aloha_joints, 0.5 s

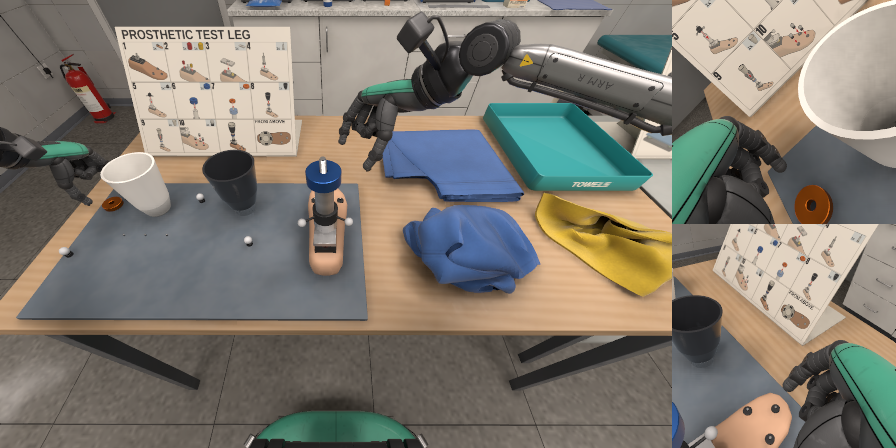R joints 97 47 -85 99 -82 49 -151, 539 -34 990, -23 41 -88, 87 49 0, 45, tips 16 6 125, 15 87 126, 6 44 74, -10 40 66, -22 39 59. L joints 60 72 -51 71 90 -52 -18, 577 512 865, -1 0 -100, -98 17 1, 36, tips 14 -12 124, 15 -82 125, 6 -44 74, -10 -40 66, -21 -39 59. Torso joints 222. Base. Head 0 42. Camera 148 0 1266, 63 0 -77, 0 -100 0
[1.045, 1.251, -0.898, 1.240, 1.564, -0.909, -0.319, 0.37, 0.014, -0.012, 0.124, 0.015, -0.082, 0.125, 0.006, -0.044, 0.074, -0.010, -0.040, 0.066, -0.021, -0.039, 0.059, 1.695, 0.823, -1.486, 1.730, -1.429, 0.862, -2.637, 0.47, 0.016, 0.006, 0.125, 0.015, 0.087, 0.126, 0.006, 0.044, 0.074, -0.010, 0.040, 0.066, -0.022, 0.039, 0.059, 0.222, 0.000, 0.000, 0.000, 0.000, 0.732]

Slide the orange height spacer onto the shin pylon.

[1.024, 1.238, -0.901, 1.223, 1.568, -0.883, -0.333, 0.37, 0.015, -0.012, 0.124, 0.015, -0.081, 0.125, 0.006, -0.043, 0.074, -0.010, -0.040, 0.066, -0.020, -0.039, 0.058, 1.695, 0.821, -1.488, 1.732, -1.434, 0.860, -2.631, 0.47, 0.015, 0.006, 0.125, 0.015, 0.088, 0.126, 0.006, 0.044, 0.074, -0.010, 0.041, 0.065, -0.021, 0.039, 0.059, 0.222, 0.000, 0.000, 0.000, 0.000, 0.732]
